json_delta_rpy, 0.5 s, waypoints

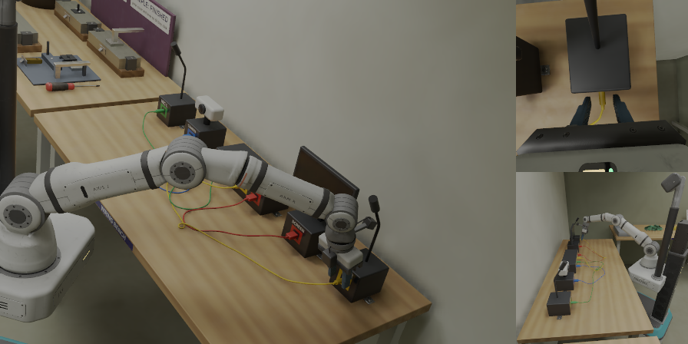R 824 120 60, 21 21 -95, 72 -69 1, 40. Base. Camera 636 -1169 1027, -5 87 -49, 97 17 20

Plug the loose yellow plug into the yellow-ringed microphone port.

{"arm": {"position": {"x": -49.4, "y": -50.2, "z": 77.0}, "rotation": {"roll": -0.1, "pitch": -0.2, "yaw": -0.3}}}
